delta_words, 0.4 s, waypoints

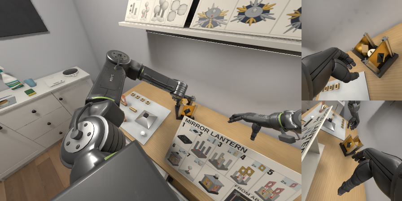R 411 413 242, 0 100 0, -45 0 89, 81, tips 13 -10 103, 18 89 104, 3 90 105, -11 90 102, -24 88 86. L 177 468 474, 2 100 3, -31 3 -95, 18, tips 13 -24 104, 18 -54 106, 3 -54 105, -10 -55 102, -23 -56 92. Base. Head 52 44. Camera 655, 0 69 72, 100 0 0

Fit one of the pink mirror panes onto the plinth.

R right 0 tipaway 0t500500500 L left 165 down 10 near 6 tipnear 1 cw 8 tipleft 1 open 1t500500500i499500499m500500500r500500500l500499500 B500500500
